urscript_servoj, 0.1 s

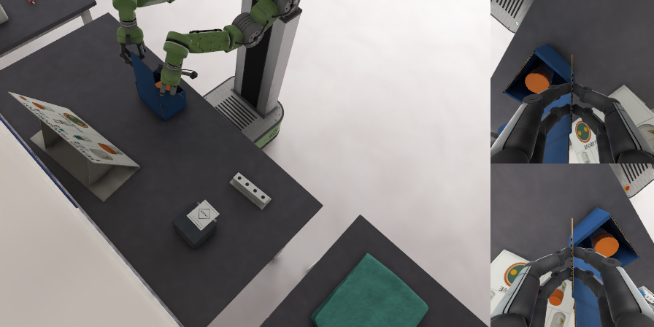R joints -7 2 46 64 142 129 7, 571 -99 202, 16 16 -98, -73 68 -1, 0, tips 18 -6 146, 18 7 146, -18 6 146, -18 -6 145. L joints -7 2 47 64 54 -128 -80, 571 101 204, 16 -15 -97, 71 70 1, 0, tips 19 5 146, 18 -7 146, -18 -7 146, -18 6 145. Torso joints 828. Base. Camera 1060 875 1372, -38 -27 -89, -71 70 9
servoj([-0.1301, 0.0435, 0.8111, 1.1173, 2.4767, 2.2441, 0.1190]) # right
rq_move(255) # right
set_thumb([0.018, -0.006, 0.146]) # right
set_index([0.018, 0.007, 0.146]) # right
set_middle([-0.018, 0.006, 0.146]) # right
set_ring([-0.018, -0.006, 0.145]) # right
servoj([-0.1280, 0.0345, 0.8246, 1.1147, 0.9363, -2.2399, -1.3968]) # left
rq_move(255) # left
set_thumb([0.019, 0.005, 0.146]) # left
set_index([0.018, -0.007, 0.146]) # left
set_middle([-0.018, -0.007, 0.146]) # left
set_ring([-0.018, 0.006, 0.145]) # left
set_torso([0.828])
set_base([0.000, 0.000, 0.0000])

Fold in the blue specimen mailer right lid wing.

servoj([-0.1784, 0.0101, 0.7873, 1.2041, 2.4274, 2.2296, 0.4375]) # right
set_thumb([0.018, 0.016, 0.134]) # right
set_index([0.018, -0.023, 0.127]) # right
set_middle([-0.018, -0.022, 0.128]) # right
set_ring([-0.018, 0.022, 0.127]) # right
servoj([-0.1771, -0.0311, 0.8725, 1.1395, 0.8450, -2.1905, -1.1177]) # left
set_thumb([0.019, -0.016, 0.133]) # left
set_index([0.018, 0.023, 0.127]) # left
set_middle([-0.018, 0.023, 0.127]) # left
set_ring([-0.018, -0.022, 0.128]) # left
set_base([0.000, 0.000, -0.0002])
